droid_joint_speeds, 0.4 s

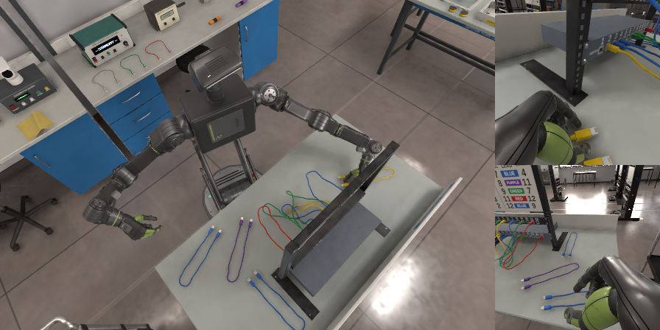R joints -7 57 48 103 104 -99 9, 330 -421 285, -12 62 -77, 98 17 -1, 14, tips 14 26 125, 15 67 126, 6 43 74, -10 40 66, -21 39 59. L joints 33 45 1 33 88 -86 -47, 462 467 14, -18 -62 -77, -96 27 1, 14, tips 15 -26 124, 15 -67 125, 6 -44 74, -10 -40 66, -21 -39 60. Torso joints 449. Base. Camera 822 -199 1322, -47 18 -87, 45 89 -6

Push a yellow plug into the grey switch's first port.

[0.00, 0.00, 0.00, 0.00, 0.00, 0.00, 0.00, 0.85, 0.000, 0.000, 0.000, 0.000, 0.000, 0.000, 0.000, 0.000, 0.000, 0.000, 0.000, 0.000, 0.000, 0.000, 0.000, -0.01, 0.01, 0.01, 0.03, 0.00, -0.01, 0.03, 0.89, 0.001, -0.013, 0.001, 0.002, 0.010, 0.000, 0.000, 0.000, 0.000, 0.000, 0.000, 0.000, 0.000, 0.000, 0.000, 0.000, 0.000, 0.000, 0.000]
